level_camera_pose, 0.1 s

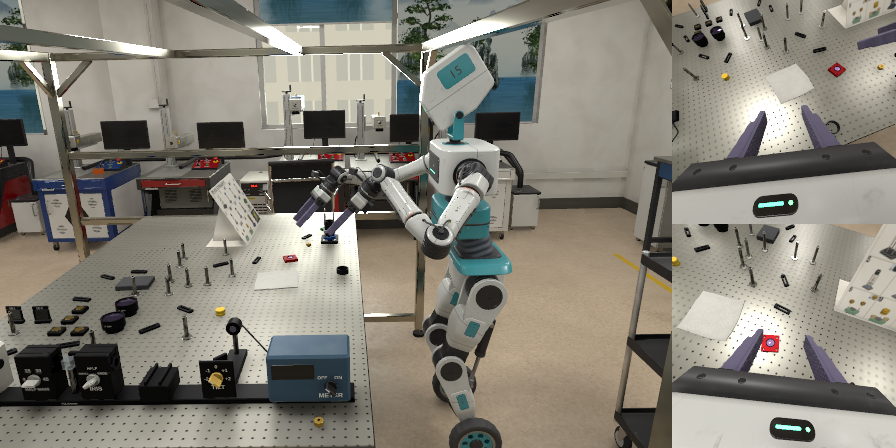R -174 581 1952, -68 71 -15, -22 0 98, 76. L -20 508 1608, -65 74 18, 26 0 97, 65. Base. Camera 741, -1 29 96, 100 2 0
R457645738432571485478500598076 L495627652435574518526500597065 B500500500

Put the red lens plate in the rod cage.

R451656732431570482475500597076 L495627652435574518526500596065
